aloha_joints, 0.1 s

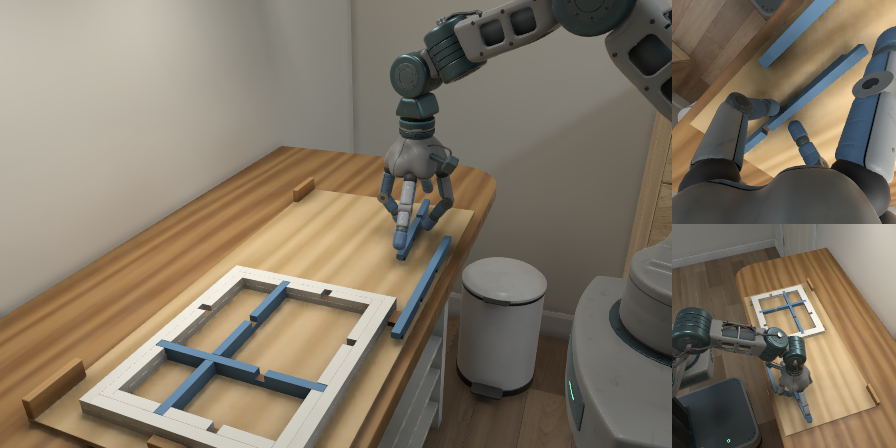R joints 113 -94 41 81 0 58 -19, 430 -303 37, 0 0 -100, 100 0 0, 24, tips 0 -22 157, 124 0 138, 0 22 157, -124 0 139. Torso joints 536. Camera 245 628 481, 31 -85 -43, -95 -32 -3
[1.974, -1.643, 0.723, 1.410, 0.003, 1.013, -0.336, 0.15, 0.000, -0.022, 0.157, 0.124, 0.000, 0.138, 0.000, 0.022, 0.157, -0.124, 0.000, 0.139, 0.536]

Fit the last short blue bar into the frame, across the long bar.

[1.996, -1.664, 0.745, 1.390, 0.003, 1.009, -0.337, 0.15, 0.000, -0.022, 0.157, 0.125, 0.000, 0.137, 0.000, 0.022, 0.157, -0.124, 0.000, 0.138, 0.533]
